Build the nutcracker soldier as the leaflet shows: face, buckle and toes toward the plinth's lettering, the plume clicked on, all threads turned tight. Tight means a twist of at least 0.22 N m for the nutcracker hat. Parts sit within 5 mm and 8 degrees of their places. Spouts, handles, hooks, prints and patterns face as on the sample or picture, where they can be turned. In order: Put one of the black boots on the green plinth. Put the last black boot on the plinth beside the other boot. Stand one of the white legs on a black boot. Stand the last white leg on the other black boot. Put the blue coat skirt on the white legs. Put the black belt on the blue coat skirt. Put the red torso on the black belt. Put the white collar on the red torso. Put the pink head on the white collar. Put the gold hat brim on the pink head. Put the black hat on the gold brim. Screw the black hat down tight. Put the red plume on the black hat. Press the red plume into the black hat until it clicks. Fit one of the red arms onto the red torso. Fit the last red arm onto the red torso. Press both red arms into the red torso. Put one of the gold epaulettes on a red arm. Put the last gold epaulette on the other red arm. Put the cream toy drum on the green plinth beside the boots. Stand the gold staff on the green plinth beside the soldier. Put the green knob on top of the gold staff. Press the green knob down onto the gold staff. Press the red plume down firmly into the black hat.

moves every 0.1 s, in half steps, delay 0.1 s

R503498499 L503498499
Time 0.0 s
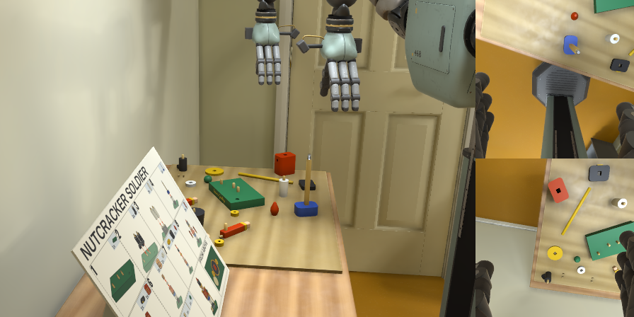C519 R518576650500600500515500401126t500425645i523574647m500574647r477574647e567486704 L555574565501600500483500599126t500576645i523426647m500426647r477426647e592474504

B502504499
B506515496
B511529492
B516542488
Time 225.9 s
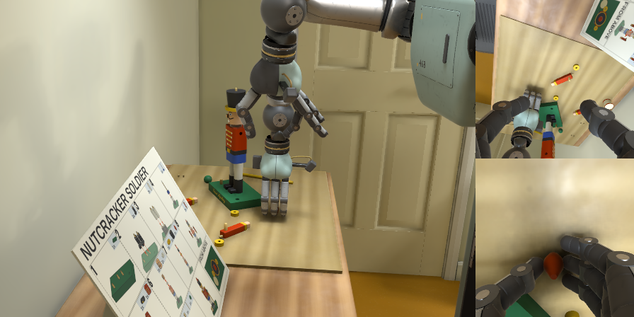C519 R523646572500600500489500401018t500480645i523514647m500515648r477513647e532525629 L515578505496597524401500484052t500536645i523403634m500466646r477397629e577496441

Ri500495500r500495500 Li500496496
Ri500495500r500494500 Li500496497
R502494501i500495500
R502488501t500501500i500499500m500499500r500499500
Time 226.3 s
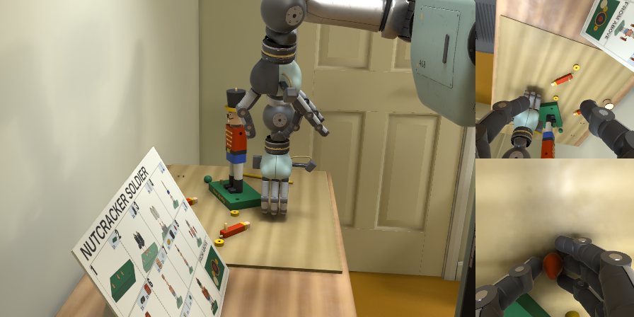C519 R523646572500600500489500401020t500479645i523509647m500516647r477508647e532525629 L515578505496597524401500484052t500536645i523400632m500466646r477397629e577496441

R502472501t500504499i500499499m500497499r500499499
R504454501500498500500t500508497i500499498m500496498r500498498e506466507
R504434501500496500500t500509497i500498498m500495498r500497498e510450506
R502414501500496500500e514440512
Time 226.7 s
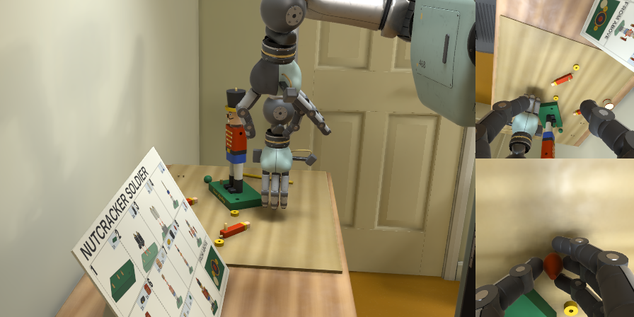C519 R523640572500600500489500401018t500480645i523506646m500515647r477505646e532521630 L515578505496597524401500484052t500536645i523397629m500466646r477397629e577496441

R502406501500494500500i500498500m500493498e517440516
R501398503500492500500t500505499m500492498e522436515
R503398503501492498500t500504499e526438515
R500396504501492498500m500491497r500499500e528438516
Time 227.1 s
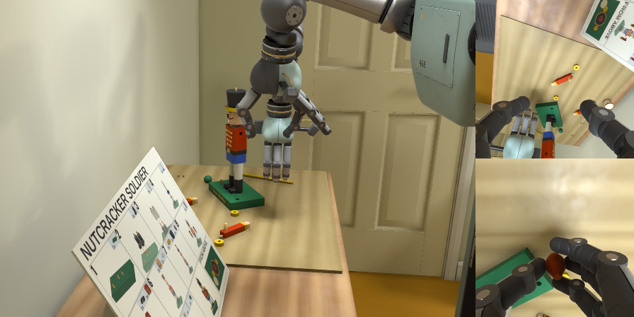C519 R523621572500600500494500400016t500483644i523504645m500517647r477503645e536507633 L515578505496597524401500484052t500536645i523397629m500466646r477397629e576496441

R496402509502492501500t500505499e530444516
R490402513500492500500e532446517
R482406523501490498500
R474412533500490500500
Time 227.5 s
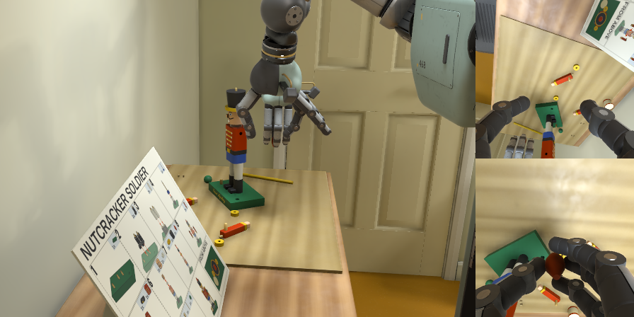C519 R522598574500600500500500400016t500483644i523504645m500516647r477502645e544493638 L515578505496597524401500484052t500536645i523397629m500466646r477397629e577496441

R466420542500492500500
R458424550500492500500
R452432556503492499500e527470513
R448434559502492501500e526472506
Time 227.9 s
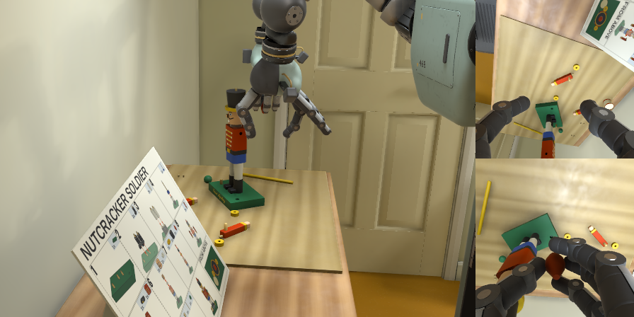C519 R515580582500600500507500400016t500483644i523504645m500516647r477502645e551485645 L515578505496597524401500484052t500536645i523397629m500466646r477397629e576496441

R451442558502492501500e520478504
R457454554500494500500e513486501
R462470545500494500500e506492496
R474490533
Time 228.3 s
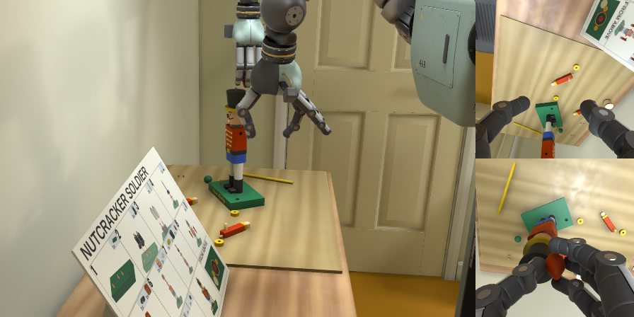C519 R503568594500600500513500401016t500483644i523504645m500516647r477502645e556480647 L515578505496597524401500484052t500536645i523397629m500466646r477397629e577496441

R484500519502498501500
R494508509
Ri500499500m500490497r500499500
R502502501
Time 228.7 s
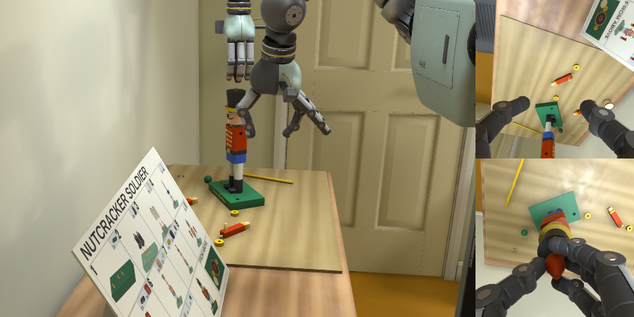C519 R499568599501600501515501401016t500483644i523504645m500516647r477502645e556481647 L515578505496597524401500484052t500536645i523397629m500466646r477397629e577496441

hold
hold
R502500501498500499500
R500502500496500500500
R498504499492500499500
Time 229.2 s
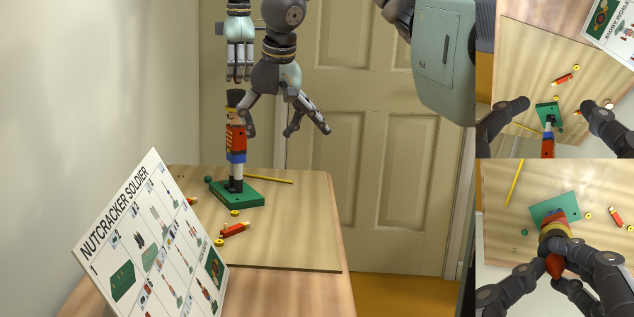C519 R499568599501600500515500401016t500482645i523503645m500516647r477501645e556481648 L515578505496597524401500484052t500536645i523397629m500466646r477397629e577496441

R498506499490500498500
R499506502
R500506500496500499500
R503510499
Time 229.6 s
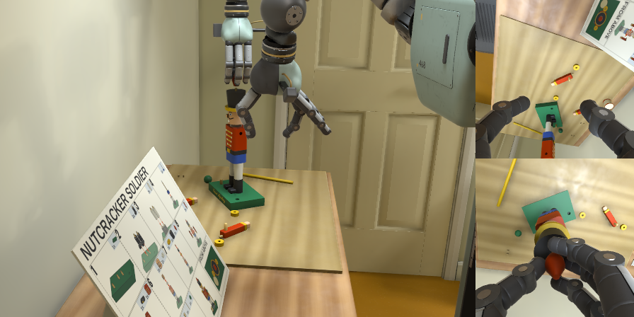C519 R498570599502600495515495401016t500482645i523503645m500516647r477501645e555483650 L515578505496597524401500484052t500536645i523397629m500466646r477397629e577496441

R503512499
R502510501
R503508503
hold
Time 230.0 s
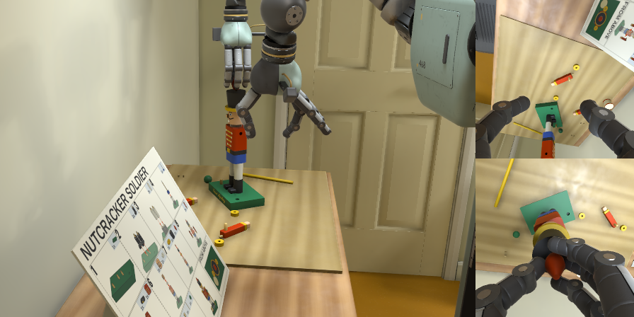C519 R498572599502600494515494401016t500482645i523503645m500516647r477501645e554484650 L515578505496597524401500484052t500536645i523397629m500466646r477397629e577496441

R504500501
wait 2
Rt500504499m500492498
Rt500502499m500497499
Rt500499500m500501500
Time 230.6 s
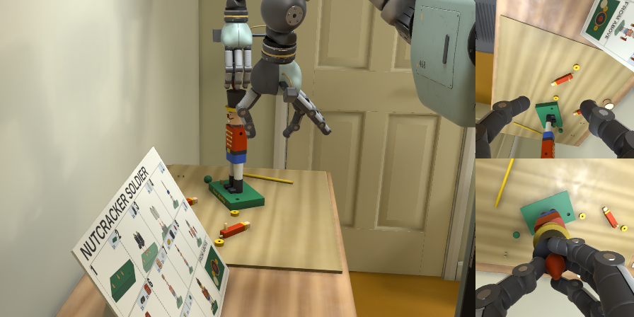C519 R498572599502600494515494401016t500482644i523503645m500516647r477501645e554485651 L515578505496597524401500484052t500536645i523397629m500466646r477397629e577496441

Ri500501500r500501500
Rt500499500i500502500m500501500r500502500
Rt500498500
Rt500496500i500504500m500503500r500504500
Rt500493500i500510501m500506499r500510501
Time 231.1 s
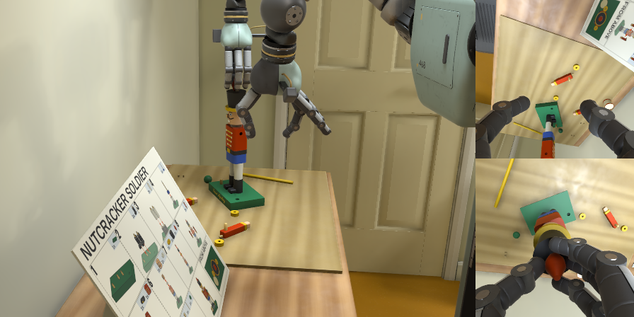C519 R498573599502600494515494401020t500481645i523504645m500518648r477503645e554485651 L515578505496597524401500484052t500536645i523397629m500466646r477397629e577496441

Rt500492500i500516501m500507499r500516501
Ri500516501m500504499r500517501
Rt500497500i500511501m500501500r500513501
Rt500500501
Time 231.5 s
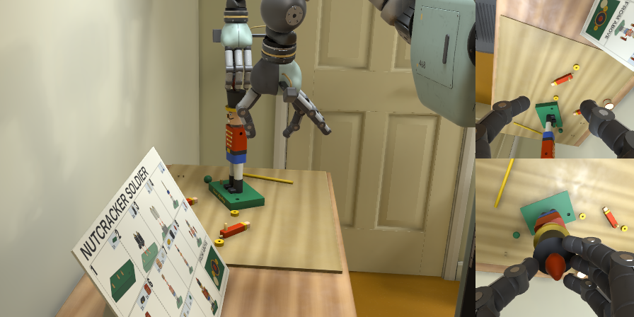C519 R498573599502600494515494401033t500473645i523520646m500524647r477520646e554485651 L515578505496597524401500484052t500536645i523397629m500466646r477397629e577496441

Rt500502500m500499500
R504494500504500501500
R504488500506500502500i500501500
R503486499507500503500
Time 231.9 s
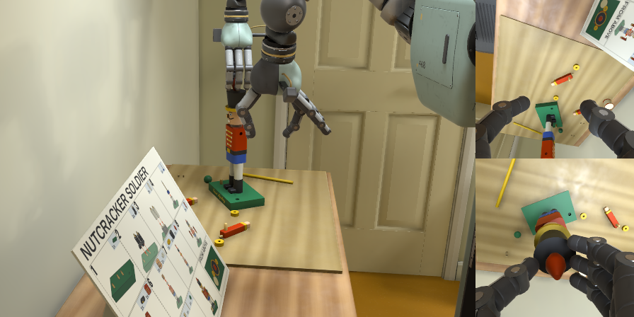C519 R498572599502600496515496401031t500474645i523522646m500523647r477523646e554484650 L515578505496597524401500484052t500536645i523397629m500466646r477397629e577496441

R503486499507500503500
hold
hold
hold
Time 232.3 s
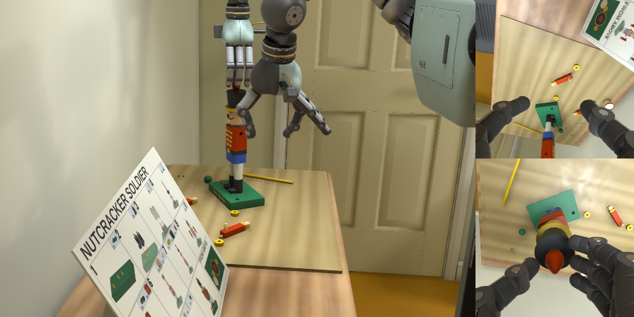C519 R498570599500600500515500401031t500475645i523523646m500523647r477523646e555482648 L515578505496597524401500484052t500536645i523397629m500466646r477397629e577496441

Ri500501500
Rt500493503i500511503m500507502r500512503
Rt500477505i500538503m500523504r500537503
Rt500463504i500564492m500539503r500564492
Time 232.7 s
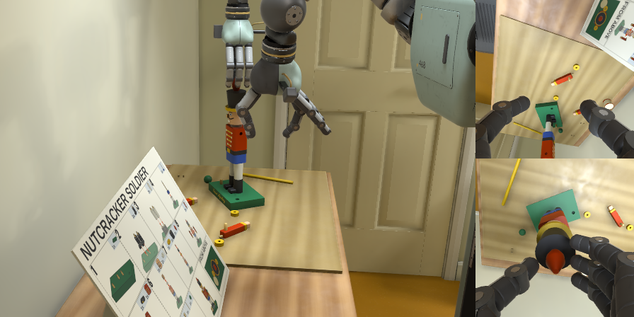C519 R498570599500600500515500401036t500472646i523528648m500526648r477528648e555482648 L515578505496597524401500484052t500536645i523397629m500466646r477397629e577496441

Rt500457499i500562485m500542499r500562486
Rt500468497m500532496r500542484
Rt500482496i500519489
Rt500489496i500512491r500507494
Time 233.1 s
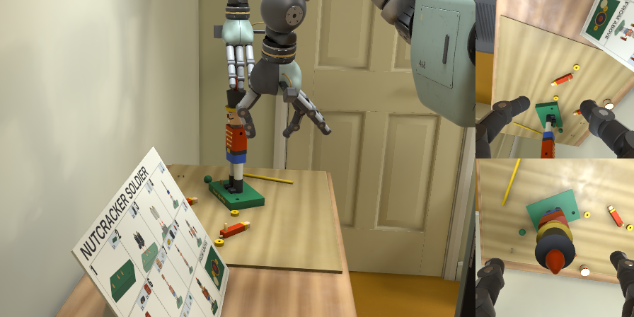C519 R498570599500600500515500401121t500432648i523593637m500570648r477594637e555482648 L515578505496597524401500484052t500536645i523397629m500466646r477397629e577496441

Ri500509493m500502499r500507495
R502500501
R502510501
R504524500r500506495
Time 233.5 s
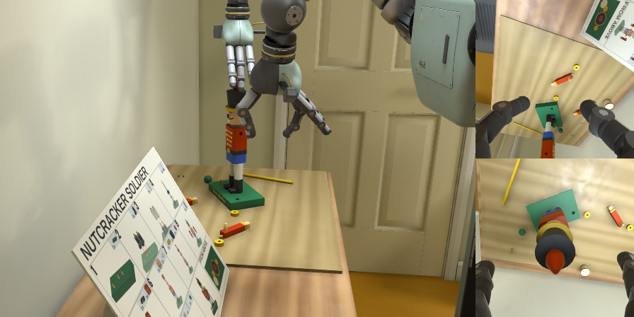C519 R498570599500600500515500401126t500425645i523603629m500574647r477598633e555482648 L515578505496597524401500484052t500536645i523397629m500466646r477397629e577496441

R504540500
R502552501e483522500
R502560501e481524499
R502560501
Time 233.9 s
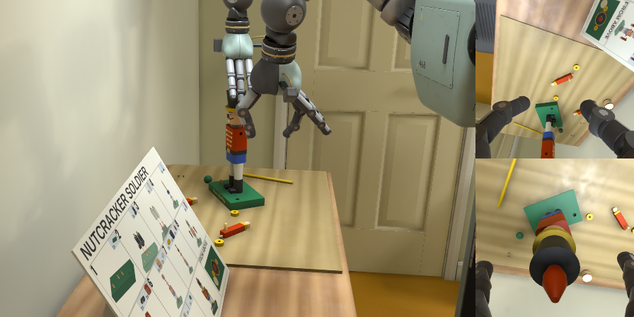C519 R498582599500600500515500401126t500424645i523603629m500574647r477602629e551487648 L515578505496597524401500484052t500536645i523397629m500466646r477397629e577496441

R504552500e478538506
R504540500e479540509
R502528501e484530507
R502520501
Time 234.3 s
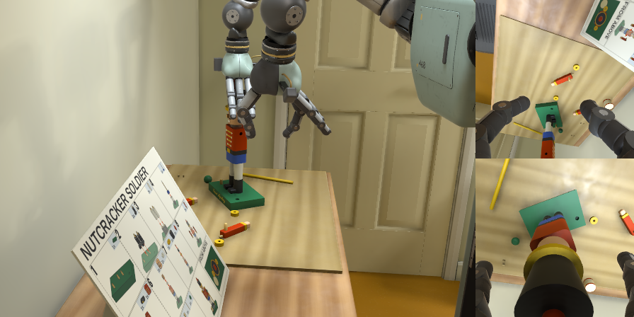C519 R498591598500600500515500401126t500424645i523603629m500574647r477603629e548493650 L515578505496597524401500484052t500536645i523397629m500466646r477397629e577496441

R504518501
R504524501
R503526503
R502530505
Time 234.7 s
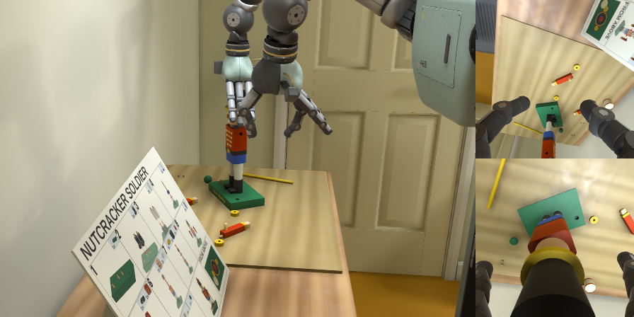C519 R498592598499600499514499401126t500424645i523603629m500574647r477603629e547495650 L516577505496597524401500484052t500536645i523397629m500466646r477397629e576496441

R502530505
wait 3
R506528507
R508524507
R510522508
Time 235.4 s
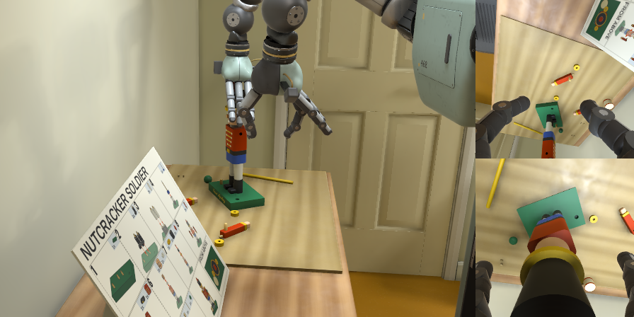C519 R498592598499600499515499401126t500424645i523603629m500574647r477603629e547495650 L516578505496597524401500484052t500536645i523397629m500466646r477397629e576496441

R510520508
R510516508
R508514507
hold
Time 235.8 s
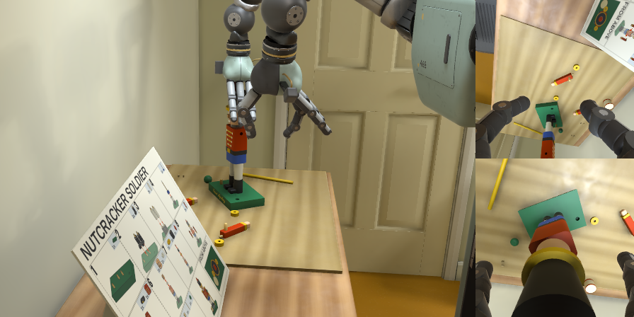C519 R499592599499600499515499401126t500424645i523603629m500574647r477603629e548495651 L515578505496597524401500484052t500536645i523397629m500466646r477397629e576496441

R507514505
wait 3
R505510504
R503504503t500502500m500498500
R504490501t500506500m500495500
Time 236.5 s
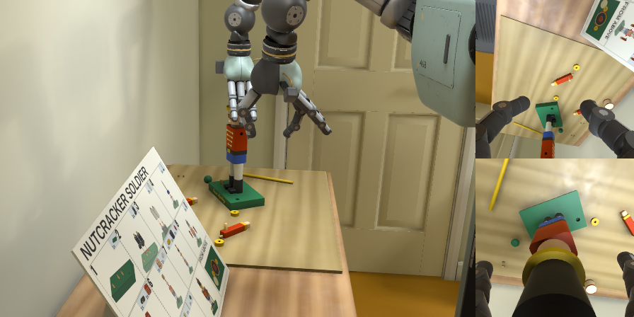C519 R499592599500600500515500401126t500424645i523603629m500573647r477603629e548495651 L515578505496597524401500484052t500536645i523397629m500466646r477397629e576496441

R504470501t500509500m500492500
R503442499t500510500m500490500
R503420499t500511500m500490500e520460489
R501416498t500509500m500490500
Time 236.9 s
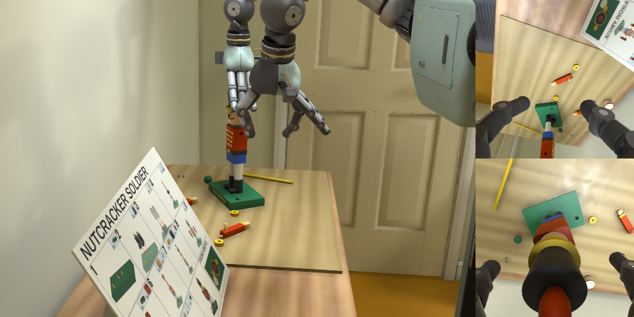C519 R499583599500600500515500401113t500434645i523603629m500564647r477603629e550492651 L515578505496597524401500484052t500536645i523397629m500466646r477397629e577496441

R497426497502498501500t500507499m500490499
R484452491500494500500t500506499m500490499
R469482485500490500500t500506500m500490500
R453518479500486500500t500507500m500489500
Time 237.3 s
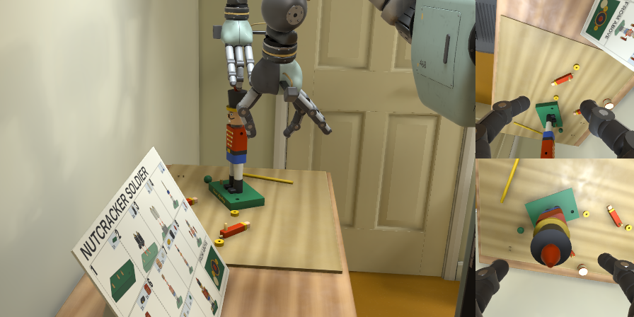C519 R495570597500600500519500402090t500443645i523603629m500551646r477603629e552485646 L515578505496597524401500484052t500536645i523397629m500466646r477397629e577496441

R440542472500482500500t500508500m500489500
R435554469500482500500t500509500m500488500 L502500501
R435558469502480501500t500509500m500488500
R438562471501480503500t500509500m500488500e462542424
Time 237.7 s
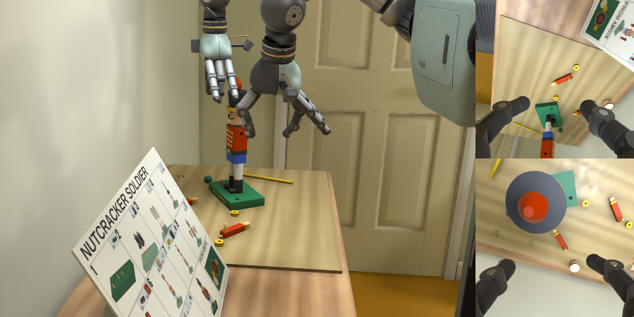C519 R483579591501600500530500405072t500450645i523603629m500539647r477603629e545490636 L515578505496597524401500484052t500536645i523397629m500466646r477397629e576496441

R442568472499480502500t500508500m500488500e461558430
R451576476499480502500t500508500m500495500e460574443
R462584482499478502500t500509500m500495500e464584455
R474592490499478502500t500510500m500496500e469582464
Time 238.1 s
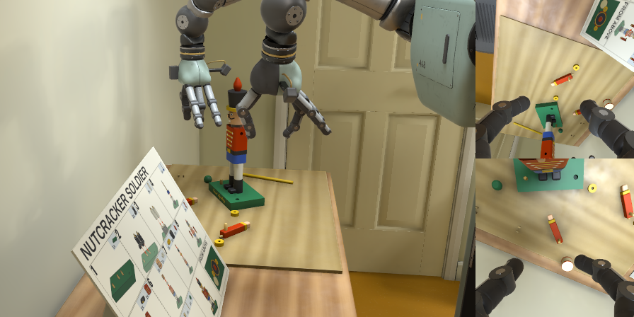C519 R471595585501600500545500411052t500458645i523603629m500528647r477603629e537501622 L515578505496597524401500484052t500536645i523397629m500466646r477397629e577496441

R487592495499480502500t500512500e477578478
R494594498499480502500t500509500m500499500e481576482
R499596502499480502500t500507498i500498501m500487496r500499501e486578488
R502592501499482502500t500501500i500499500m500499500r500500499
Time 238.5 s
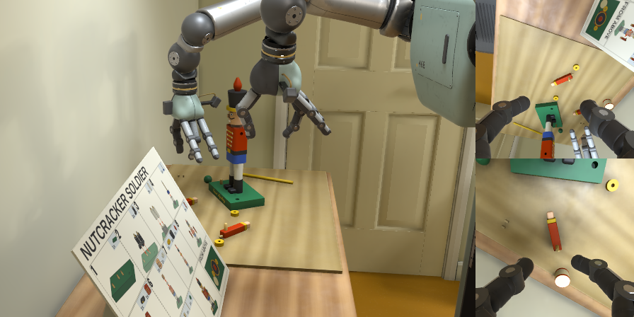C519 R467616584501600500558500419038t500469645i523603629m500525647r477603629e532518617 L515578505496597524401500484052t500536645i523397629m500466646r477397629e577496441

R504584501500484500500t500503500
R504566501500488500500t500506499i500501500m500497499r500499500e495558481
R504546501499492502500t500503500i500501500m500503501r500502498
R503528503i500501500r500502498
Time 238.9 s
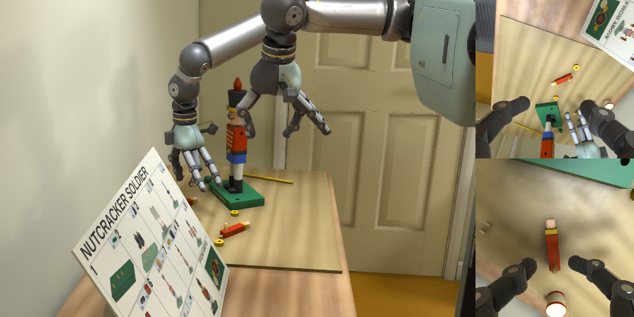C519 R467633584501600500567499425030t500473645i523602629m500520645r477598633e531531614 L515578505496597524401500484052t500536645i523397629m500466646r477397629e577496441

R503514503r500502498
R504504501500500500500
hold
Rm500501500r500506495
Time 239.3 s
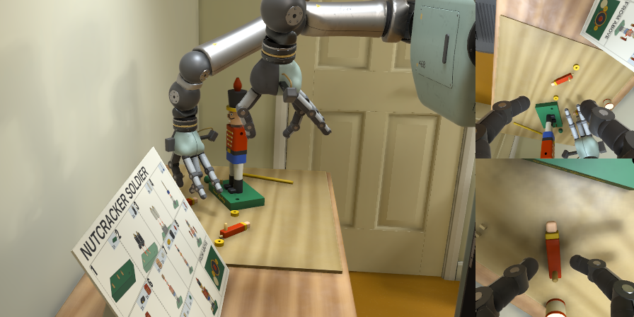C519 R467636584501600500567500426033t500474645i523603629m500524647r477597634e531534614 L515578505496597524401500484052t500536645i523397629m500466646r477397629e577496441

hold
hold
hold
hold
